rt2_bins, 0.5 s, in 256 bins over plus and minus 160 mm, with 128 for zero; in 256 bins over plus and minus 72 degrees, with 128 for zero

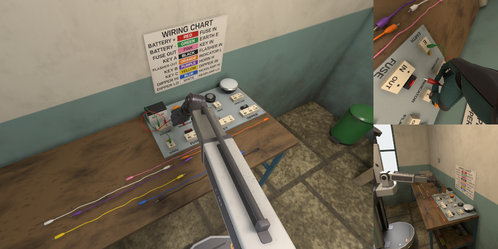R 748 -77 101, 44 -37 -82, 17 93 -33, 0, tips 17 37 104, 20 57 103, 7 32 70, -8 28 64, -17 31 56. Base. Camera 131 134 841, 61 -23 -76, -39 -92 -3

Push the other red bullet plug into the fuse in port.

0 122 119 166 127 102 92 255 128 128 128 128 128 128 128 128 128 128 128 128 128 128 128 128 128 128
